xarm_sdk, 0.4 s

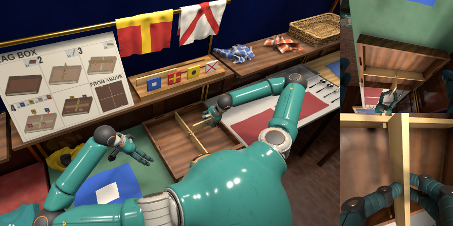R 443 -266 889, 35 2 -94, 94 0 35, 1, tips 0 0 140, 12 19 146, -12 19 146. L 360 177 1024, 15 -49 -86, 98 21 5, 126, tips 0 75 145, 12 -74 147, -12 -74 147. Base. Camera -167 324 1795, 61 -34 -71, -48 -88 2
right.set_servo_cartesian([442.5, -265.7, 889.3, 159.8, -1.4, 90.2])
right.set_gripper_position(9)
right.move_thumb(0.0, 0.4, 139.6)
right.move_index(11.5, 18.9, 145.6)
right.move_middle(-11.5, 18.7, 145.6)
left.set_servo_cartesian([360.2, 176.5, 1023.8, 176.8, 30.6, 100.5])
left.set_gripper_position(850)
left.move_thumb(0.0, 75.1, 145.5)
left.move_index(11.5, -74.0, 146.6)
left.move_middle(-11.5, -74.0, 146.6)
base.move(0.0, 0.0, 0.0)

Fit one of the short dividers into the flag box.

right.set_servo_cartesian([442.4, -265.7, 878.6, 159.8, -1.5, 90.2])
right.set_gripper_position(0)
right.move_thumb(0.0, 11.5, 132.6)
right.move_index(11.5, 1.9, 138.8)
right.move_middle(-11.5, 2.7, 138.9)
left.move_index(11.5, -74.1, 146.5)
left.move_middle(-11.5, -74.1, 146.5)
base.move(0.0, 0.1, 0.0)
